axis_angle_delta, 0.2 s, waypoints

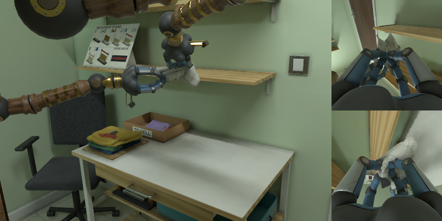R 798 -25 479, 76 37 -54, -65 47 -60, 12, tips 0 -18 176, 13 -1 174, 1 14 173, -12 -1 173. L 747 45 407, 70 -71 1, 51 49 -71, 4, tips 0 13 176, 11 0 175, 2 -10 175, -10 3 175. Base. Camera -221 -721 617, 76 59 -28, 61 -79 -4

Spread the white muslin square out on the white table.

right position: 0.0 -0.2 -0.1; rotation: 0.20 -0.22 0.96 1.6; gripper: 0.0; thumb: 0.0 1.7 -1.0; index: -2.2 0.1 -1.5; middle: -0.1 -2.3 -1.4; ring: 2.1 0.1 -1.4
left position: -0.6 0.5 1.1; rotation: 0.68 0.73 0.00 6.6; gripper: 0.0; thumb: 0.0 -1.7 -1.1; index: -2.6 0.1 -1.8; middle: -0.2 2.6 -1.8; ring: 2.5 -0.3 -1.8
base: 0.0 0.0 0.0
